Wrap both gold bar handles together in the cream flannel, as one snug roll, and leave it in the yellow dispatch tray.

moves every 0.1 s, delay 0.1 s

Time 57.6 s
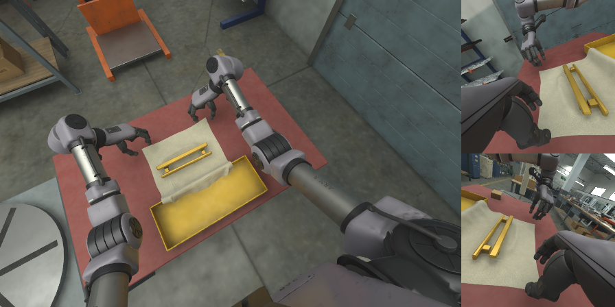C569 R473659355496597478401493486045t515517625i523577625m505577626r489540566l473538559e528615298 L414659322520597491434506425046t515484624i523423625m505423625r489460566l473463559e432616245

L500501500500500500500
hold
hold
R497505497 L503506501500501500500
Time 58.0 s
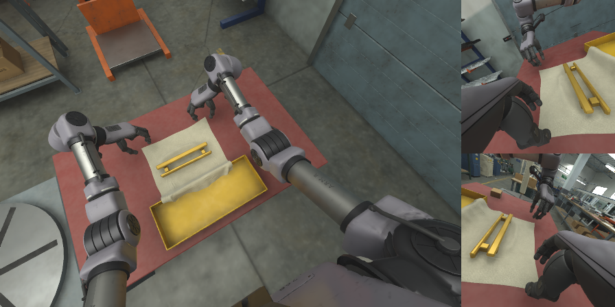C569 R472660355497598479401494485045t515517625i523577625m505577626r489540566l473538559e528613298 L414660322520598490434506425046t515484624i523423625m505423625r489460566l473463559e432614246

R493512495500498500500 L507512503500502500500
R489519492500497500500 L512519505500503500500
R488522492500497500500 L513522506501503501500
R491521493500498500500 L510521505501503501500
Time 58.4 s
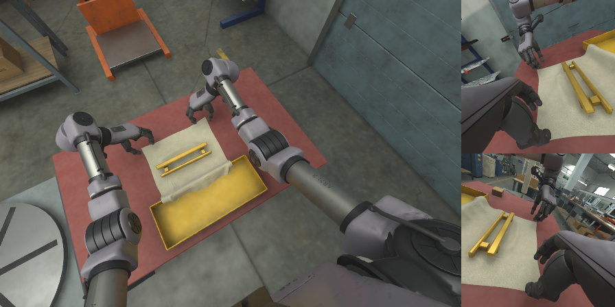C569 R470664353498598478402494483045t515517625i523577625m505577625r489540566l473538559e526612298 L416664323520597490432506427046t515484624i523423625m505423625r489460566l473463559e433614247

R495517496 L506517502
R497511499 L502510501
R499507500 L501507500
R500504500 L500504500
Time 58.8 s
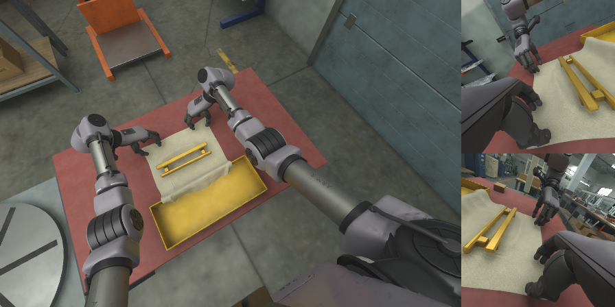C569 R467671352498598478402494481046t515516625i523577625m505577625r489540566l473538559e523610298 L419671325519598490430506429046t515484624i523423625m505423625r489460566l473463559e434612249

hold
Lt498499500
Rt498501500
Rt498504500i500498500m500498500 L501503499500500499500i500501500m500501500
R500503498499499501500t498507500i500495500m500495500 L502503499t498496500i500504500m500504500
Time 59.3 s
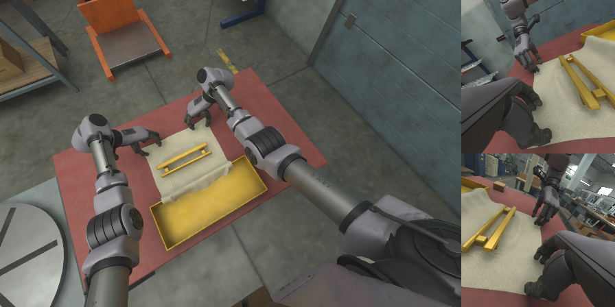C569 R467671352499598479402495482046t517516625i523577625m505577625r489540566l473538559e523610298 L419671325518598490430506429046t517484624i523423625m505423625r489460566l473463559e434612249

R499503497t498506500m500495500
R499503497i500495500m500495500 L503503499i500504500m500504500
R499503496t499505500i500495500m500495500 L504503500i500504500m500504500
R499503496t499506500i500495500m500495500 L504503500t499496500i500504500m500504500
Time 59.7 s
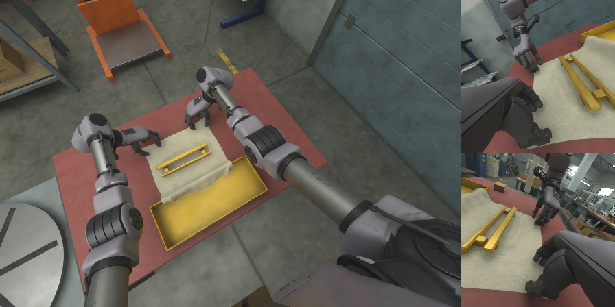C569 R466671352499598478402494481038t516519625i523572625m505572625r489540566l473538559e523609299 L419671325518598490430505429041t516483624i523427625m505427625r489460566l473463559e435611249

R499503497i500495500m500495500 L504503500t499495500i500504500m500504500
R499503497t500506500i500495500m500494500 L504503499i500504500m500504500
R498503497t500507500i500495500m500495500 L504503499t499495500i500504500m500504500
R499503497t500507499i500495500m500494500 L504503499t499495500i500504500m500504500
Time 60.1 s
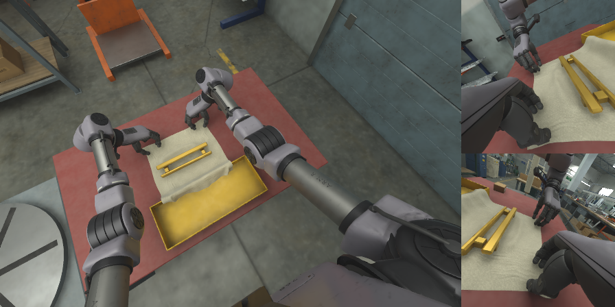C569 R466671351498598478402494481028t515523625i522566625m505566626r489540566l473538559e523609299 L420671326518598490430505429035t516482624i522432625m505432625r489460566l473463559e435611250

R499503497t500507499i500495500m500494500 L504503500t500495500i500504500m500504500
R499503497t500507500i500495500m500494500 L504503500t500494500i500504500m500504500
R500502497i500495500m500495500 L504503500t500494500i500504500m500504500
R501502497t500504500i500495500m500495500 L505503500t500494500i500504500m500504500
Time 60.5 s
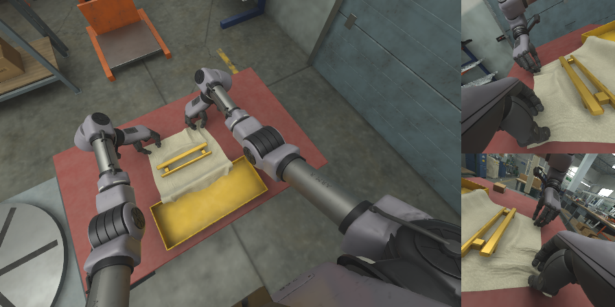C569 R464671351498598478402493481014t515530624i522560625m505558625r489540566l473538559e522609298 L421671326518598490430505429028t515479624i522437625m505437625r489460566l473463559e436611250

R500502497t499506500i499495500m500495500 L505503500t500494500i500504500m500504500
Rt500506499i499494500m500495500 L504503500t500494500i500504500m500504500
R500502498t500506500i499494500m500496501 L504503499t500494500i500504500m500505500
Rt500506500i499494499m500496501 Lt499493500i500505500m500505500
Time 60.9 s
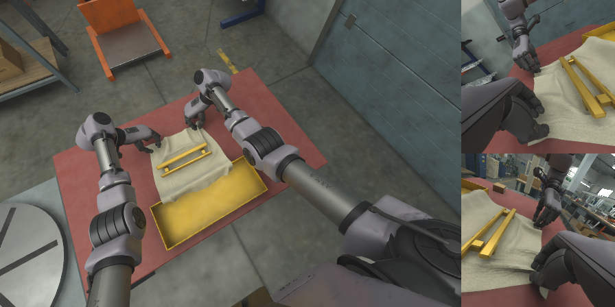C569 R464671350498598478402493481004t515535625i521555626m505553625r489540566l473538559e522609298 L422671326518598490430506429020t515475625i522441625m505441625r489460566l473463559e436611250

Ri500494499m500496501 Lt499493500i500505500m500505500
R502501498501501500500t500507499m500496500 L501501499501500500500t500493500i500505500m500505500
R503499498503501501500t501513496i499493497m500495497 L501498498503499502500t500493499i500505500m500504500
R503496498505502502500t502522492i499490496m500491494r500500497l500500498 L500495497505498503500t500494499i500505499m500505500
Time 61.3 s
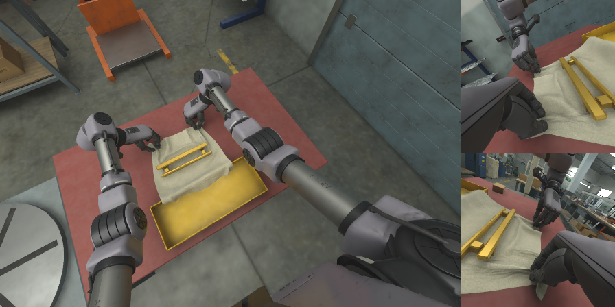C569 R463671350497598479402493481000t515536626i521550626m505550627r489540566l473538559e522610297 L422671327518598490430506429005t515467625i521447625m505447625r489460566l473463559e436612250

R503492499507503502500t503528488i499487494m500488492 L500491497506497504500t500494500i500505499m500505500
R502491499506502502500t502522492i499490496m500491495r500500497l500500497 L499491498505498504500
R502494499504502502500t501516495i499493497m500494497r500500497 L500493498504499503500t500494500
R501497500502501501500r500500497l500500498 L500496500502499501500t500492499
